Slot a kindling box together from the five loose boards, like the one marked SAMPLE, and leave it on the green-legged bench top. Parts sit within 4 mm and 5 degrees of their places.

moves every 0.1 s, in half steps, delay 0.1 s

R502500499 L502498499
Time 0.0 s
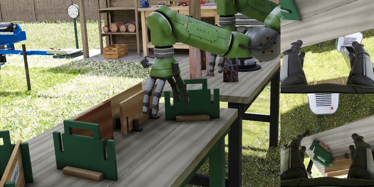C515 R573575624500600500430500429126t518426647i518574647m482574647r482426647e646536626 L511588551500600500570500571126t518574647i518426647m482426647r482574647e585546556

E490499
E466496
R503498501 E437492
E419490
E423490
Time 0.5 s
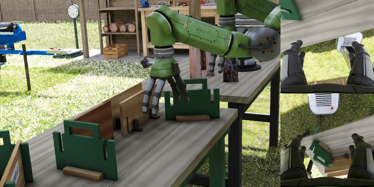C515 R573575624500600500430500429126t518426647i518574647m482574647r482426647e646536626 L511588551500600500570500571126t518574647i518426647m482426647r482574647e585546556

E447493
hold
hold
hold
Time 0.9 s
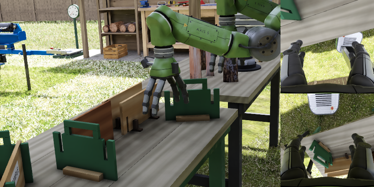C515 R573575624500600500430500429126t518426647i518574647m482574647r482426647e646536626 L511588551500600500570500571126t518574647i518426647m482426647r482574647e585546556

hold
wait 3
Rt500495498i500505498m500505498r500495498
Rt500486492i500515493m500515493r500485493
Rt500478485i500523486m500523486r500477486
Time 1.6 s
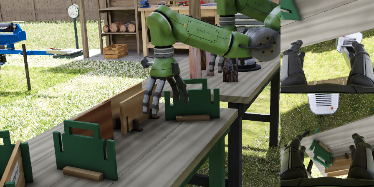C515 R573575624500600500430500429126t518423646i518576646m482576646r482424646e646536626 L511588551500600500570500571126t518574647i518426647m482426647r482574647e585546556

Rt500479483i500523484m500523484r500477484
Rt500486488
hold
hold
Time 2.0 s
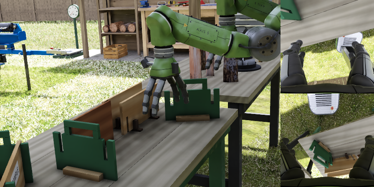C515 R573575624500600500430500429126t518400628i518600630m482600630r482400630e646536626 L511588551500600500570500571126t518574647i518426647m482426647r482574647e585546556

hold
R500502520500496500500t500503502i500497502m500497502r500503502 L498500510500514500500t500497500i500503500m500503500r500497500
R497506545500492500500t500508507i500490506m500490506r500510506e496510507 L494500520500532500500t500492500i500509500m500509500r500491500e497500500
R496510576500486500500t500512509i500487508m500487508r500513508e494508506 L490498532500550500500t500488500i500512500m500512500r500488500e487506501
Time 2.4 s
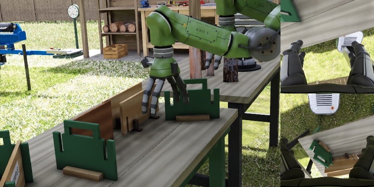C515 R572575627500600500431500427126t518401628i518600630m482600630r482400630e646536626 L511588552500600500575500566126t518572647i518428647m482428647r482572647e585546556

R493512599500480500500t500512509i500487508m500487508r500513508e487502515 L485498542500564500500t500489500i500511500m500511500r500489500e483502503
R495514612500478500500t500513509i500489508m500489508r500511508 L481498546500574500500t500492500i500511500m500511500r500489500e482496504
R497516617501478501500t500510507i500488508m500488508r500512508 L483498548500576500500t500494500i500511500m500511500r500489500e482494504
R505518619501476501500t500509506i500488507m500488507r500512507 L484498547501576501500t500495500i500511500m500511500r500489500
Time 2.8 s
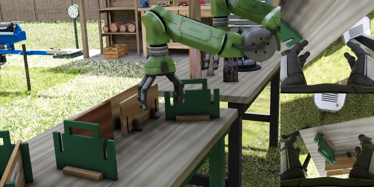C515 R571578647500600499442499419126t518416640i518585640m482585640r482415640e643537629 L507588561500600499597500525100t518559647i518443647m482443647r482557647e581546556

R509516617501476501500t500508505i500487505m500487505r500513505 L484500547501574501500t500494500i500511500m500511500r500489500
R519516616501478501500t500508504i500488503m500488503r500512503 L483498545501574501500t500493500i500511500m500511500r500489500
R527516613503478500500t500507502i500491502m500491502r500509502 L483498545500576500500t500492500i500511500m500511500r500489500
R537516612503476500500t500507501i500489501m500489501r500511501 L483498545500576500500t500492500i500512500m500512500r500488500e474496511
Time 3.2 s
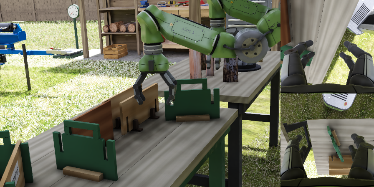C515 R573582672500600499456499410126t518427646i518570646m482570646r482430646e640536636 L503588570500600500596500471078t518551647i518456647m482456647r482544647e577547558

R546516609503474500500t500506500i500487500m500487500r500513500 L483498548500576500500t500491500i500512500m500512500r500488500e474494514
R551516604501474501500t500507500i500489500m500489500r500511500 L484498547501576501500t500491500i500512500m500512500r500488500e474498514
R551518595501476501500t500509500i500489500m500489500r500511500 L484500547501576501500t500491500i500505500m500505500r500495500
R546514581503480500500t500509500i500488500m500488500r500512500 L483498545500576500500t500489500i500506500m500506500r500494500
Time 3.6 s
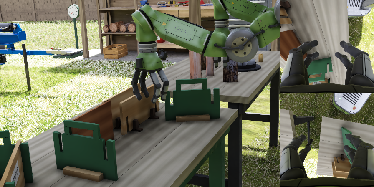C515 R582586694500600499473498404105t518436647i518556647m482556647r482444647e639535643 L499588580500600500566500425054t518540647i518470647m482470647r482530647e571546561

R539510565503482500500t500509500i500488500m500488500r500512500 L483498545500576500500t500488500
R528508546503486500500t500509500i500488500m500488500r500512500 L483498545500576500500t500496499i500508498m500508498r500492498
R520506528503492500500t500509500i500488500m500488500r500512500 L483498545501576501500t500487496i500521493m500521493r500479493
R511502511t500509500i500488500m500488500r500512500 L483498545501576501500t500497499i500502499m500502499r500498499
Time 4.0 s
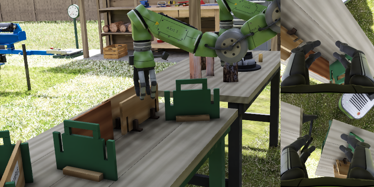C515 R589588707500600499485499401079t518448647i518542647m482542647r482458647e639535648 L495588590500600499517499401036t518529646i518476646m482476646r482524646e565547564

Rt500510500i500488500m500488500r500512500 L483498545500574500500t500491498i500507498m500507498r500493498
R501498499500500500500t500510500i500495500m500495500r500505500 L483498545500574500500t500503502i500489503m500489503r500511503
Rt500510500i500495500m500495500r500505500 L481498546500576500500
Rt500511500i500496500m500496500r500504500 L483498545501576501500
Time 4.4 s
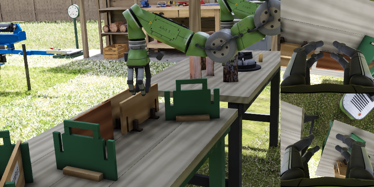C515 R590588708500600500486500401055t518460647i518531647m482531647r482469647e639535649 L491588600500600499463500407027t518523646i518480645m482480645r482520645e559548569

Rt500501499i500498499m500498499r500502499 L484498547501576501500i500496501m500496501r500504501
Rt500509498i500485496m500485496r500515496 L484498547500576500500
Rt500503500i500499500m500499500r500501500 L483498545500576500500
Rt500505500 L483498545501576501500
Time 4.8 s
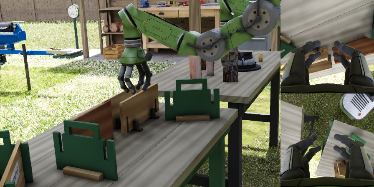C515 R590588708500600500486500401037t518469646i518522645m482522645r482478645e639535649 L487588610500600499420500441035t518526647i518474646m482474646r482526646e553547575

Rt500503500i500500501m500500501r500500501 L483498545501576501500
Rt500502500i500503500m500503500r500497500 L483498545501576501500
Ri500502500m500502500r500498500 L483498545500576500500
L484498544500574500500
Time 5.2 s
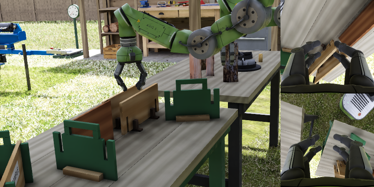C515 R590588708500600500486500401038t518472646i518526646m482526646r482474646e639535649 L482588621500600499400500499035t518526647i518474646m482474646r482526646e545546582

L484498544501572501500
L486498537501562501500
L490496530501550501500
L494496523501536501500
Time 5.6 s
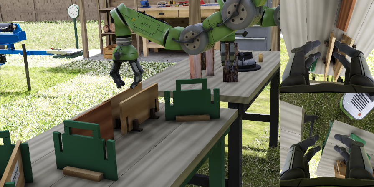C515 R590588708500600500486500401039t518472646i518527646m482527646r482473646e639535649 L479588629500600500408500539035t518526647i518474646m482474646r482526646e542543587

L497498514501524501500
L499498504500512500500
L501500499500504500500
hold
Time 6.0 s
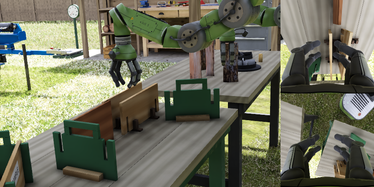C515 R590588708500600500486500401039t518472646i518527646m482527646r482473646e639535649 L478588631500600500415500553035t518526647i518474646m482474646r482526646e540542589

hold
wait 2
R503498497 L504496499
hold
L503496497
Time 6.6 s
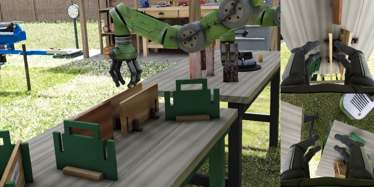C515 R590588708500600500486500401039t518472646i518527646m482527646r482473646e639535649 L478588631500600500415500553035t518526647i518474646m482474646r482526646e540542589

hold
L503498497
hold
B500507502
B501518505
B501532509
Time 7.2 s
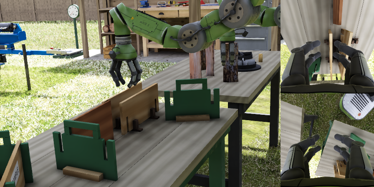C515 R590588707500600500486500401039t518472646i518527646m482527646r482473646e639535648 L478588631500600500415500552035t518526647i518474646m482474646r482526646e540542588

B501543512
R492494489 B501551515
B501556516
B501557517
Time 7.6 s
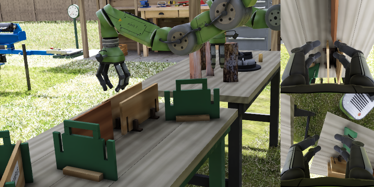C515 R573588694500600500489500401039t518472646i518527646m482527646r482473646e625535637 L464588614500600500413500550035t518526647i518474646m482474646r482526646e528542573

B501555516
B501549514
B501540511
B501528508
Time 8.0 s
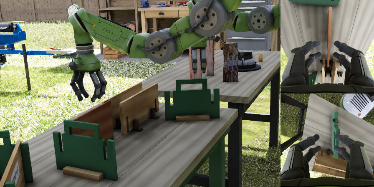C515 R551588674500600500494500400039t518472646i518527646m482527646r482473646e606535620 L446588589500600500411500546035t518526647i518474646m482474646r482526646e512542552

B500515505
hold
hold
hold
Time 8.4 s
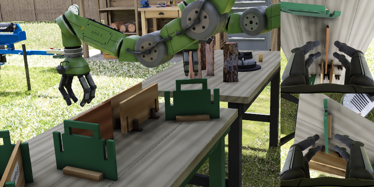C515 R544588667500600500495500400039t518472646i518527646m482527646r482473646e599535614 L440588580500600500410500544035t518526647i518474646m482474646r482526646e507542545

hold
hold
hold
hold
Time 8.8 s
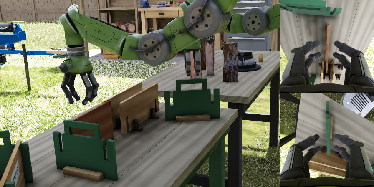C515 R545588669500600500495500400039t518472646i518527646m482527646r482473646e600535614 L441588582500600500410500544035t518526647i518474646m482474646r482526646e507542545

hold
hold
hold
hold
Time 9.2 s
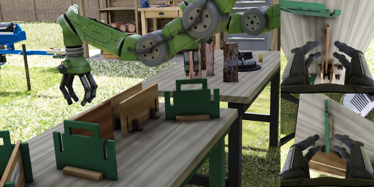C515 R544588668500600500495500400039t518472646i518527646m482527646r482473646e599535614 L440588581500600500410500544035t518526647i518474646m482474646r482526646e507542545

hold
hold
hold
hold
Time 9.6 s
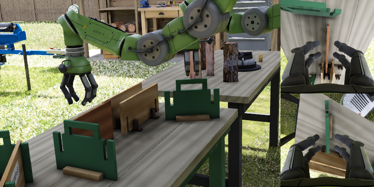C515 R545588668500600500495500400039t518472646i518527646m482527646r482473646e600535614 L441588581500600500410500544035t518526647i518474646m482474646r482526646e507542545

R502518499t500505500i500496500m500496500r500504500 L499520496t500495500i500505500m500505500r500495500
R502540499 L498548494500502500500
R500562497t500505500i500496500m500496500r500504500 L498578494t500495500
R497574497t500505500i500496500m500496500r500504500 L499594498t500495500i500505500m500505500r500495500
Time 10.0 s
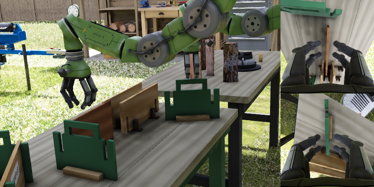C515 R545592668500600500495500400032t518476646i518524646m482524646r482475646e600537614 L440593580500600500411500545028t518522647i518477646m482477646r482523646e507543544

R497574497t500504500i500496500m500496500r500504500 L502596499t500495500i500504500m500504500r500496500
R500562497t500504500i500496500m500496500r500504500 L502580499t500495500i500505500m500505500r500495500
R502544499t500504500i500496500m500496500r500504500 L502556499t500495500i500505500m500505500r500495500
R502528499t500504500i500496500m500496500r500504500 L503536500t500495500i500505500m500505500r500495500
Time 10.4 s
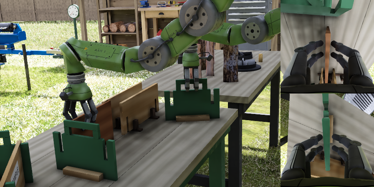C515 R544607668500600499495499400023t518481646i518520646m482520646r482480646e599543614 L440612580501600500411501545018t518516647i518482646m482482646r482518646e508546544

R502514499t500504500i500496500m500496500r500504500 L503516500t500495500i500505500m500505500r500495500
Rt500504500i500496500m500496500r500504500 Lt500495500i500505500m500505500r500495500
Rt500504500i500496500m500496500r500504500 Lt500495500i500505500m500505500r500495500
Rt500505500i500496500m500496500r500504500 Lt500500499i500501500m500501500r500495500
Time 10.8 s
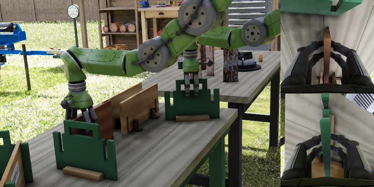C515 R544611668500600500495500400013t518486647i518515646m482515646r482485646e599545614 L440617580500600500411500545006t518510647i518488647m482488647r482511647e508546544

Rt500499500i500496500m500496500r500504500 Lt500498499i500503499m500502499r500498499
Ri500501500m500499500r500504500 Lt500486493i500519491m500519491r500483491
Rt500507497i500492497m500493497r500507497 Lt500475486i500534479m500534479r500468479
Rt500520491i500476487m500476487r500524487 Lt500469480i500543469m500542469r500459470
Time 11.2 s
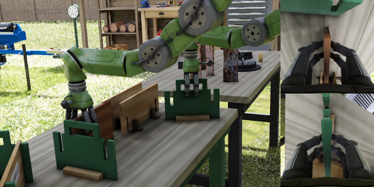C515 R544611667500600500495500400010t518487646i518513646m482513646r482488647e600545613 L440617580500600500411500545003t518508646i518489646m482490646r482509646e508547544

R503496500t500529484i500462476m500462476r500537475 L502494499r500460471
R507478505500504500500t500530481i500459471m500459471r500540471 L502472499
R514460517500510500500r500539472 L504444499i500541470r500461472
R532462549500524500500t500529482m500460472 L506412501501502502500
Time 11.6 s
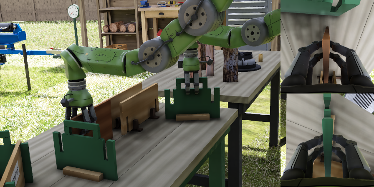C515 R544609668500600500493500400005t518490646i518512645m482511645r482490645e600544614 L440614580500600500411500545002t518508646i518490646m482490646r482508645e508547544

R550476578500538500500 L508392501503502503500
R557488593500544500500 L511380507504500505500
R555496587502542499500 L518376509505500509500
R544510567502534499500 L528376516510500515500
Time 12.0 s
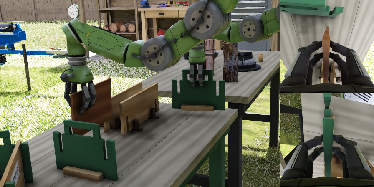C515 R554605684500600499467499405005t519491645i518512645m482511645r482490645e600542620 L441592581496600502411496545002t518508646i518490646m482490646r482508645e510546543

R530522543503522500500 L540386521513500523500
R515526519501510502500 L555414530517502530500
R505520503 L567444536522502536500
R503512497 L573474539524502540500
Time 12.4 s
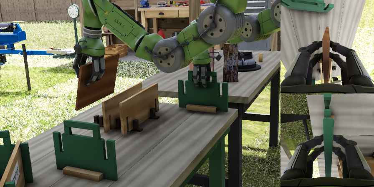C515 R559610693500600499454499411005t519491645i518512645m482511645r482490645e600543627 L450571587477597511414474545002t518508646i518490646m482490646r482508645e518547542

R500502497 L573494539525502541500
L571506540525502544500
L570510539525502544500
L570512539525502544500
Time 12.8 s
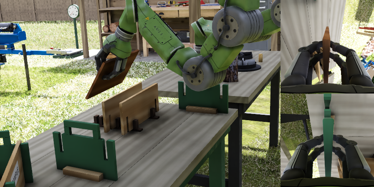C515 R559611693500600500455499411005t519491645i518512645m482511645r482490645e600543627 L464570596449581527428442538002t518508646i518490646m482490646r482508645e538560535

L569512537526502541500
L567512538527502543500
L567512538525502544500
L567512538525502544500
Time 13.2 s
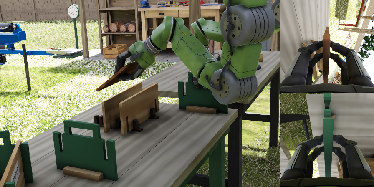C515 R559611693500600500455500411005t519491645i518512645m482511645r482490645e600543627 L479573606426553541454415526002t518508646i518490646m482490646r482508645e558567516

L567512541525502544500
L565514540527502543500
Ri500459471r500538474 L561514538525504541500
L554510531522504536500
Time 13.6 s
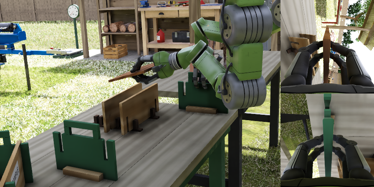C515 R559611693500600500455500411005t519491645i518512645m482511645r482490645e600543627 L491575614416525548479403512002t518508646i518490646m482490646r482508645e559568510

L544508526517502530500
L531502519512500521500
L519502511508502514500
L510500502506502508500
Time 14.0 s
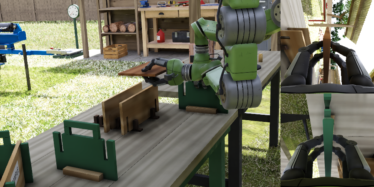C515 R559611693500600500455500411005t519491645i518512645m482511645r482490645e600543627 L499576620414502550499400502002t518508646i518490646m482490646r482508645e558569512

Lt500471482i500542469
hold
L499496496502500499500
hold
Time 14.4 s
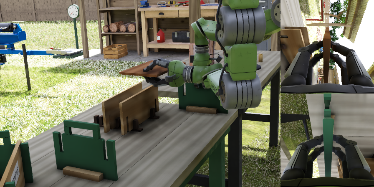C515 R559611693500600500455500411005t519491645i518512645m482511645r482490645e600543627 L500576620414500551500400501002t518508646i518490646m482490646r482508645e558569512

hold
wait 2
R499496496 L499498496
hold
hold
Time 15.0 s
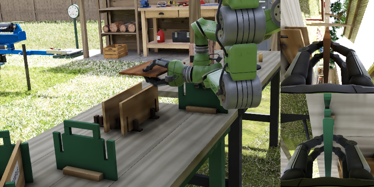C515 R559611693500600500455500411005t519491645i518512645m482511645r482490645e600543627 L499576620414500551500400501002t518508646i518490646m482490646r482508645e558569511

hold
R500498497t500516492i500477488m500477488r500521489
Rt500501500i500499500m500499500r500501500
R500498497t500499500i500501500m500501500r500499500
Rt500499500i500501500m500501500r500499500
Rt500499499i500501499m500501499r500499499
Rt500498499i500502499m500502499r500498499
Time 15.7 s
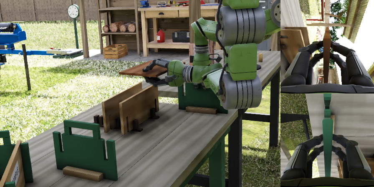C515 R559611693499600500455500411010t519488646i518514646m482513646r482487646e599543627 L499576620414500551500400501002t518508646i518490646m482490646r482508645e558569511

Rt500490500i500509500m500509500r500491500
Rt500484501i500514501m500514501r500485501
Rt500482501i500518501m500518501r500482501
Rt500482501i500519501m500519501r500481501
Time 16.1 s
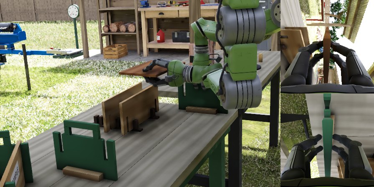C515 R559611692499600500455500411033t519475646i518524646m482523646r482477646e600543627 L499576620414500551500400501002t518508646i518490646m482490646r482508645e558569511

Rt500485500i500517500m500517500r500483500
Ri500510500
Ri500505500
Rt500499500i500501500m500502500r500499500
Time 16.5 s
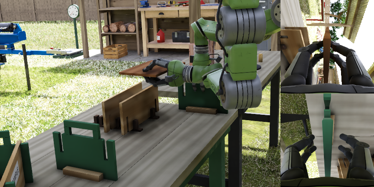C515 R559611692499600500455500411067t519458647i518542647m482541646r482458646e600543627 L499576620414500551500400501002t518508646i518490646m482490646r482508645e558569511

R500480497t500494500i500506500m500506500r500494500 L500496497503498500500
R500454497t500489500i500511500m500511500r500489500e498478501 L499494498e498500504
R500420497t500484500i500516500m500516500r500484500 Le500502503
R499394496t500483500i500518500m500518500r500482500 L500496497502500499500
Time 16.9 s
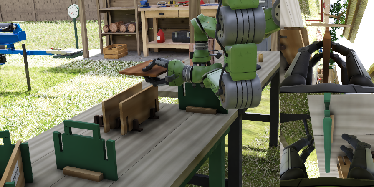C515 R559605692499600500455500411083t519450647i518549647m482549647r482451647e600542626 L499576620413500550500400500002t518508646i518490646m482490646r482508645e558569512

R491378489500494500500t500483500i500518500m500518500r500482500
R481376477499484498500t500485500i500518499m500518499r500482499
R463388461499470498500t500485496i500517495m500517495r500483495 L500500497
R446400446499456498500t500486494i500517492m500517492r500483492
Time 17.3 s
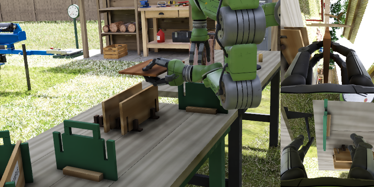C515 R556581690499600500462500408126t519428647i518573647m482573646r482427646e599532626 L499575620413500550500400500002t518508646i518490646m482490646r482508645e558569512

R431424430499444498500t500481489i500518489m500518489r500482489 Lt500472482m500542469r500462473
R419448419500434500500t500483487i500518488m500518488r500482488e471472474
R413472411500430500500t500487490e469492474
R411486410500428500500t500494494m500507495e464496475
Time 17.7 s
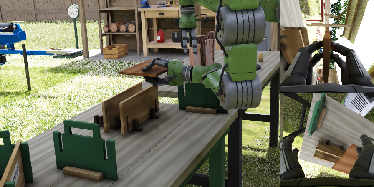C515 R541567675500600501503501400126t519407634i518593635m482593634r482407634e594524622 L499576620413500550500400500002t518508646i518490646m482490646r482508645e558569512

R410494411498426501500e461494477
R410498411498426501500m500502499r500498499
R413500411498428501500
R414500413500430500500
